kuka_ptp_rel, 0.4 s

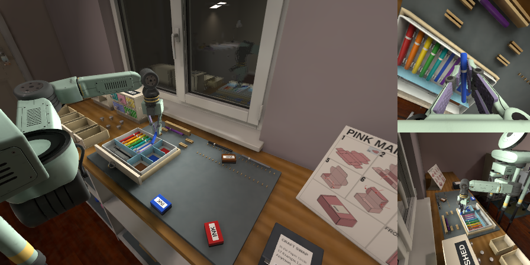R joints -79 103 86 103 77 90 -61, 671 214 108, 0 0 -100, 58 -81 0, 12. Torso joints 584. Base. Camera 207 -396 563, 67 51 -54, 61 -79 0

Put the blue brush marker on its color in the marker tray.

PTP_REL {A1 -4.31, A2 -2.53, A3 -0.62, A4 2.03, A5 2.20, A6 0.71, A7 26.98}
GRIP(8.9)
